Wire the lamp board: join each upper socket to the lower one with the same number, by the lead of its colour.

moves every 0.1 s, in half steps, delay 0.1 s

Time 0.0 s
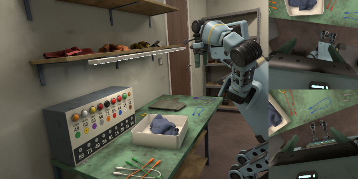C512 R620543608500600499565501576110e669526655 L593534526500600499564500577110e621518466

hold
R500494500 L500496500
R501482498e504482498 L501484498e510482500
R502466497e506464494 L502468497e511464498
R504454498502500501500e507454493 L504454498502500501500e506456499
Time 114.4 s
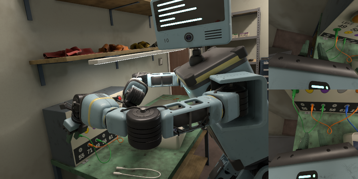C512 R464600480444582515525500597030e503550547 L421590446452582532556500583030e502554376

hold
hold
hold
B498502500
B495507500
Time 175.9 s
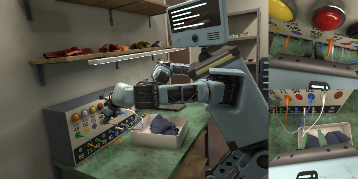C512 R505590539445582518531500595030e549539605 L446600515449579533555500584010e507545429

L490500508
L489500509
L488500511
L486500510
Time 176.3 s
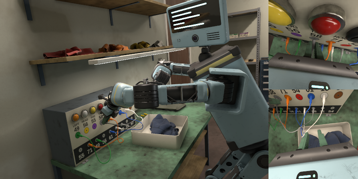C512 R506590539445582518531500595030e549539605 L444600516450580533555500584010e507545430

L484502513e496494517
L481502514e496494517
L481502514e497504512
L480500515e495506514
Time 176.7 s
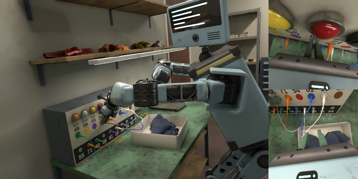C512 R506590539445582518531500595030e549539605 L443600516450580533555500584010e506545432

L477500516
L496502502502500501500
hold
L497502505
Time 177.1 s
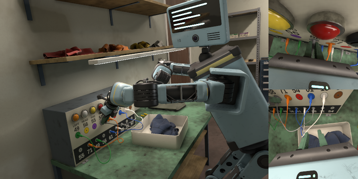C512 R505590540445582518531500595030e549539605 L443600516450580533555500584010e506545431

hold
hold
hold
L499500504502502501500
R499502502 L502500501502502501517
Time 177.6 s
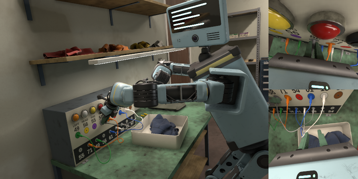C512 R505590539445582518531500595030e549539605 L443600516450580533555500584010e507545431

L503500502
hold
hold
hold
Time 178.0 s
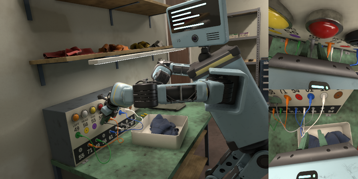C512 R505590540445582518531500595030e549539605 L444600517450580534555500583027e507545431

hold
hold
R501500503 L510490492
R502500508 L523476484
R502500518 L541460479502508501500
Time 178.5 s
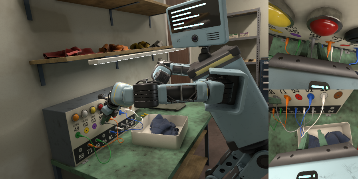C512 R505590540445582518531500595030e549539605 L446598515450580534556500583027e508544428

R505500528 L558456479500518500500
R506500538 L564468490498538499500
R507498546 L568488507498558499500e518498459
R506500548 L569504515499572497500e514506468
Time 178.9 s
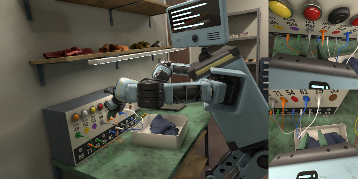C512 R507590548445582518531500595030e552539613 L459592513460580545575500566027e512542418

R507500546 L573508518499580497500
R506500541 L576512513501582498500
R505500532 L576512508500582500500
R503500521 L578510502498584499500
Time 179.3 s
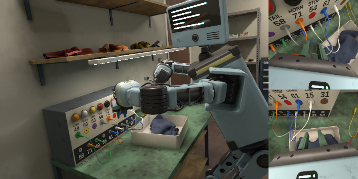C512 R508590556445582518531500595030e556540619 L473593516488580559598500520027e513545414

R503500514 L580510499498586499500
R500500507 L580512492500586500500e490518518
L578512485500586500503e490512518
Re502494501 L575510478500586500500e488512525
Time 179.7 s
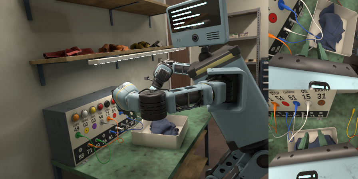C512 R508590558446582518531500595030e558540622 L492596514528581552588500452030e512551417

L573510474500586500500e486512532
L565508472499586502500e485508536
L561514467497586501500e484508538
L553510468500580500500e486504534
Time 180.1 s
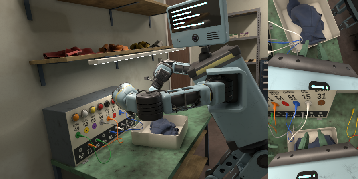C512 R508590558446582518531500595030e558539622 L507598508553581524542500409030e509553424

R502500501 L544508467500574500500e488502535
L531504475500556500500
L518504483500536500500
L508504491500518500500
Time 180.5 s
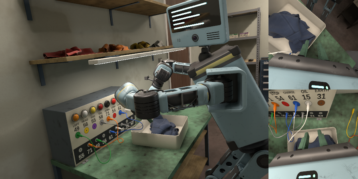C512 R509590559446582518531500595030e559539622 L514599503558581502503501400030e507554428

hold
hold
L500500500500500500500
B498499496
B496497487
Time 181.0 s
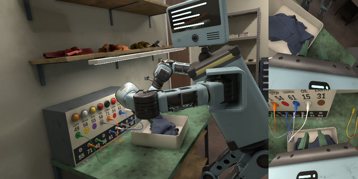C512 R509590559446582518531500595030e559539623 L514600502558581499497501400030e507554430

B492495475
B489493463
B486492453
B483490444
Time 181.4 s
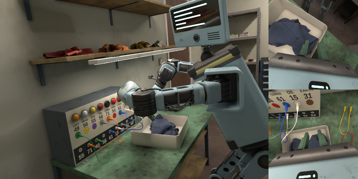C512 R517590569447582523539500592030e570539627 L518600512558581494489501401030e505554438

B480488436
B478487429
B477487425
B476487423
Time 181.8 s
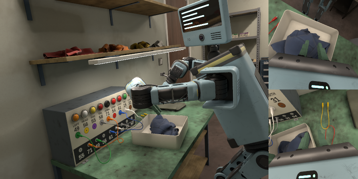C512 R545590593454582534559500581030e612539638 L533600537555581481467500406030e504554470

B475487421
B476486421
B477487424
B478487429
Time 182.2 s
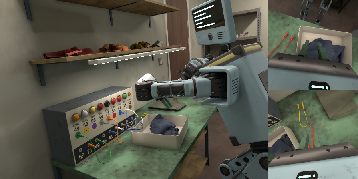C512 R579590610463582544576500565030e654539638 L554600558549581469446500416030e510554500

B480488434
B482490441
B485491450
B488493460
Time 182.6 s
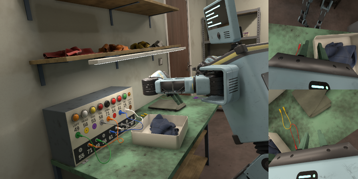C512 R606590617471582550586500550030e686539631 L573600571542581461432500427030e519554522

B491495471
B494497482
hold
hold
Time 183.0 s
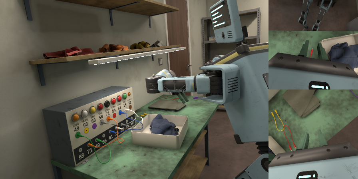C512 R616590618474582551589500545030e696539628 L580600574540582458427500431030e523554529

hold
hold
hold
L500500500
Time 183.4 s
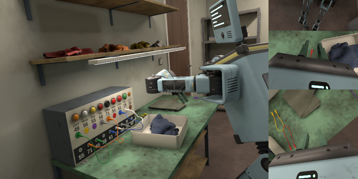C512 R615590618474582551589500545030e696539628 L579600574540582458428500431030e523554528

L495508511
L488520525
L480538547
L473552564
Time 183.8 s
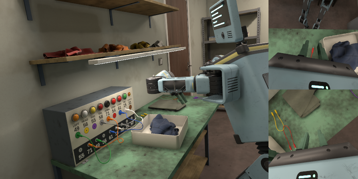C512 R615590618474582551589500545030e696539628 L578603578540581458428501431030e524555530

L472566566501502503500e535524548
L476572556e534526542
L485564536e524526528
L492554516e514524515
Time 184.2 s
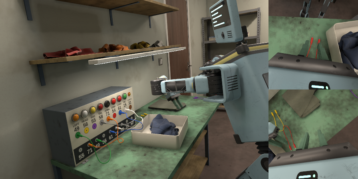C512 R615590618474582551589500545030e696540628 L572618591539582458427500432030e532562541

L497534505
L499520502
hold
hold
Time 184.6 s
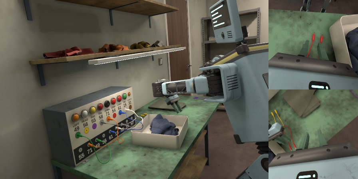C512 R615590618474582551589500545030e696539628 L572623592539582458427500432030e533565541

L500500500
hold
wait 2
L508502491
L517504482
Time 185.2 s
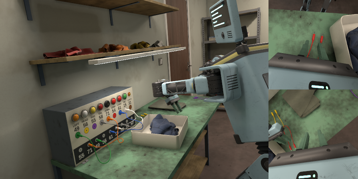C512 R615590618474582551589500545030e696539628 L572623591539582458427500432030e532565541

L525514471
L528524466
L523538472
L513548485
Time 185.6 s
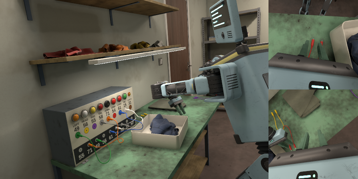C512 R615590618474582551589500545030e696539628 L577628585539582458427500432030e530568537

L506550494499500497500e506520502
L501544498
L500532500
L500520500
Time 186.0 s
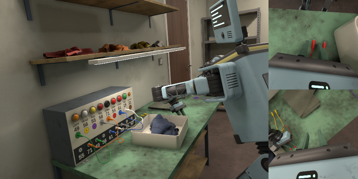C512 R615590618474582551589500545030e696539628 L578637585540581458427500432030e531571538

L500510500
hold
hold
L500500500500500500470
hold
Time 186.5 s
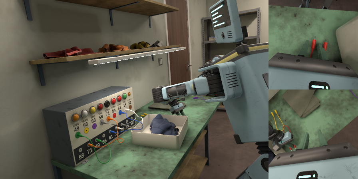C512 R615590618474582551589500545030e696539628 L578639585540582458427501432030e532573538

hold
hold
hold
hold
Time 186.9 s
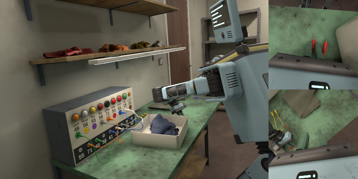C512 R615590618474582551589500545030e696539628 L578639585540582458427501432011e532573538

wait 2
R504508501495506497500 L499484502
R512516501487516494500 L501466503
R518530498473528489500 L508440506500492500500
R525542495460540488500 L516424508497480501500e486464493
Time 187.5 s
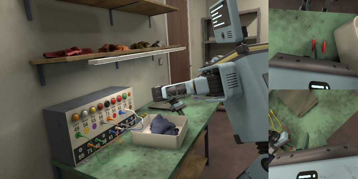C512 R617592618481586547593500538030e695540628 L578634585540582458427501431011e531571538

R526548491452550489500 L533420520497460498500e483464489
R523548487445556492500 L547426530498442496500e482472480
R514546483442556497500 L554428541498426496500e480476477
R505542482443556502500 L554426549497418493500e479474474
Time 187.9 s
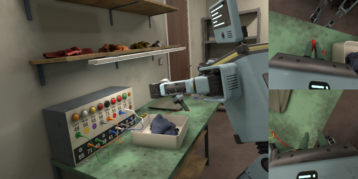C512 R622602616499599515600501501030e695548629 L586617590553581473455500411011e528564535

R497538483446556509500 L553428550498416492500e481472475
R487530487447556515500 L548424554500416493500e482462476
R481526489448556520500 L539428553501418496500e488456485
R475522495452554525500 L532428553502420494500e494440491
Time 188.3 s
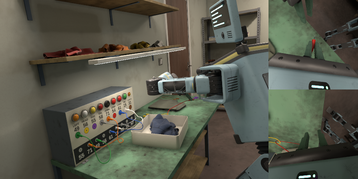C512 R620610612486595473589500455030e704563629 L598599602562577514522500402011e523555529

R473516501459550528500 L525434548502426494500e499428494
R472512505467544528500 L516442540502434494500e504432498
R472508510469540528500 L511444537503438495500e513434506
R473508515473538530500 L507444536502440497500e518430510
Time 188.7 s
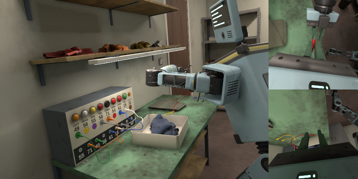C512 R614614613456580459568500427030e714574627 L602586611550574544566500425011e524540529

R474504521476540532500 L503440536502440497500e524432514
R474506524479540531500 L497426537504438498500e528444519
R477512530481536531500 L485400543504432498500e535434519
R478520529486528527500 L475380548504436498500e540426515
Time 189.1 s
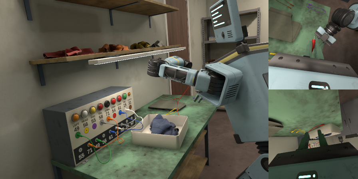C512 R608615619428560464545500411030e723583622 L601570619526572564593500462011e530526532

R478528519492516516500 L469374546504452498500e539432510
R476530508498506506500 L466384540503470499500e529450503
R473530496 L461404532e518466498
R474524492500500500500 L463426526e511480498
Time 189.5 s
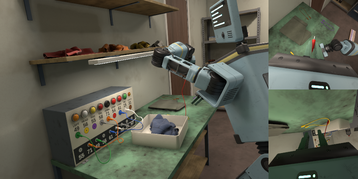C512 R603622621422553468538500408030e721589620 L594545628510571570599500486011e537515533

R480514494 L469440520e507486497
R489510495 L477458516
L485470512500500500500
L491488506
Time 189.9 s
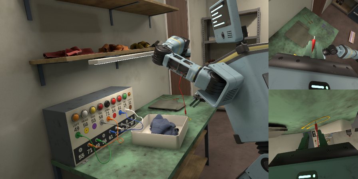C512 R601624620422553468538500408030e718590620 L589535632510571570599500486011e538513533

L496504502
L499512502
L500516500
R500500500 L500514500
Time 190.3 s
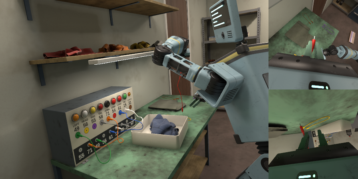C512 R601624620422553468538500408030e718590620 L588537632510571570599500486011e538514534

L500512500
L500512500
L500512500
L500510500
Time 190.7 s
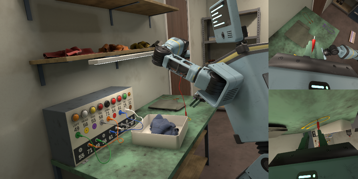C512 R601624620422553468538500408030e718590620 L588539632510571570599500486011e537515534

L500510500
L500512500
L500512500
L500510500
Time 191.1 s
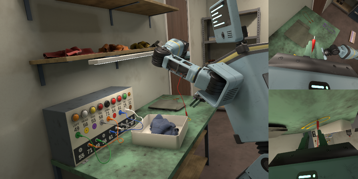C512 R601624620422553468538500408030e718590620 L588542632510571570599500486011e537516534

hold
hold
hold
hold
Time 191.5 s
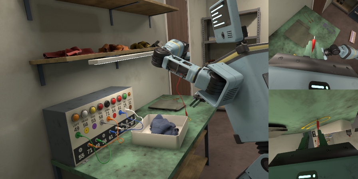C512 R601624620422553468538500408030e718590620 L588543632510571570599500486011e536516534

hold
hold
hold
hold
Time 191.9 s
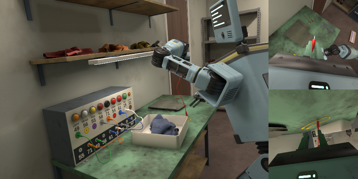C512 R601624620422553468538500408030e718590620 L588543632510571570599500486011e536516534

hold
R490508490498500496504
R479518481497500491500
R470528473495500487500
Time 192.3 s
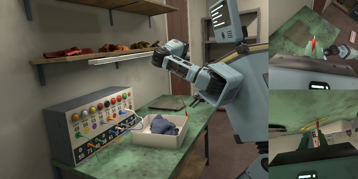C512 R598626618423555467538497408034e715590620 L588543632510571570599500486011e536516534

R468536469495500482500
R468538466493500481500e449494504
R469534467495500482500
R470524473496498488500
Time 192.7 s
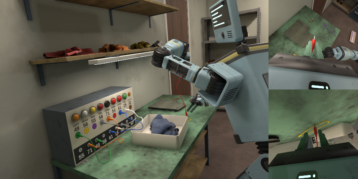C512 R592633611431563464537489408034e705590621 L588542632510571570599500486011e536516534

R475514480497498493500 L500500500
R483506489
R489502495
R494500498
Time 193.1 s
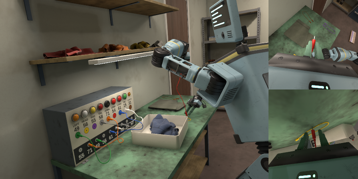C512 R587635608433564463538486408034e700591620 L588542632510571570599500486011e536516534

hold
hold
R500500500500500500466
hold
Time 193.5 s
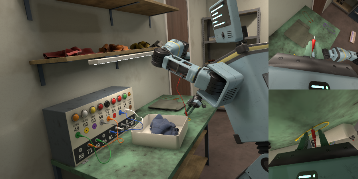C512 R587635608433564463538486408031e699591620 L588542632510571570599500486011e536516534

hold
hold
hold
hold
hold
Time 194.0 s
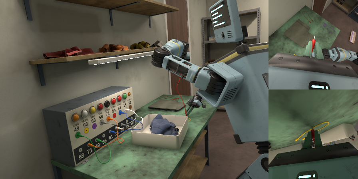C512 R587635608433564463538486408011e699591620 L588542632510571570599500486011e536516534

hold
R500484500 L496510492
R500464500 L491524482497498501500
R500436500 L483548462494496501500e476510474
R503416499499498497500 L477568445492496502500e467516463
